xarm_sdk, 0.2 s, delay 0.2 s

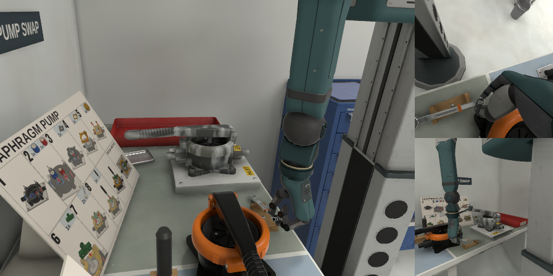R 272 258 60, 39 -45 -80, -52 61 -60, 3, tips 16 34 123, 16 61 124, 7 43 71. Base. Camera 455 801 478, -3 -92 -39, -100 2 4
arm.set_servo_cartesian([271.7, 257.5, 60.3, -143.1, 0.3, -139.6])
arm.set_gripper_position(27)
arm.move_thumb(15.6, 33.9, 122.7)
arm.move_index(16.2, 60.8, 123.7)
arm.move_middle(6.7, 43.2, 71.2)
base.move(0.0, 0.0, 0.0)

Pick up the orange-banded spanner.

arm.set_servo_cartesian([272.5, 237.2, 110.4, -143.0, 0.1, -139.6])
arm.set_gripper_position(0)
arm.move_thumb(15.6, 38.5, 121.7)
arm.move_index(16.1, 56.1, 122.6)
arm.move_middle(6.8, 43.2, 66.1)
